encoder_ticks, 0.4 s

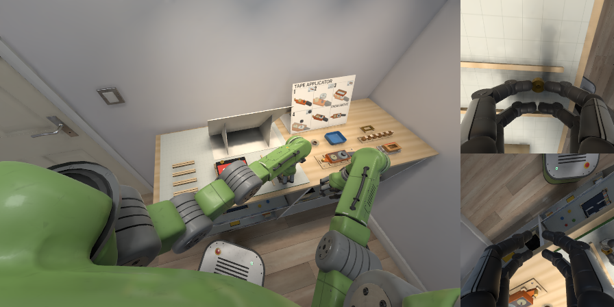R joints 18 -23 94 31 45 -126 -60, 472 -326 92, 0 0 -100, 6 100 0, 15, tips 19 -15 146, 18 16 147, -18 15 147, -18 -16 146. L joints -36 31 45 8 31 -100 99, 531 -131 21, 0 0 -100, -85 -53 0, 14, tips 18 16 131, 18 -14 131, -18 -8 129, -18 9 129. Torso joints 762. Base. Head 16 54. Camera 104 18 748, 56 16 -81, 28 -96 0
2254,1784,3114,2397,2558,609,1367,15,19,-15,146,18,16,147,-18,15,147,-18,-16,146,1638,2397,2559,2135,2399,907,3176,14,18,16,131,18,-14,131,-18,-8,129,-18,9,129,762,0,0,2048,2234,2667

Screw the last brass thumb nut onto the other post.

2254,1784,3110,2398,2555,613,1365,15,19,-15,146,18,15,146,-18,15,146,-18,-16,146,1700,2188,2764,2265,2486,729,3466,0,18,15,130,18,-11,129,-18,-11,130,-18,12,130,764,0,0,2048,2233,2667
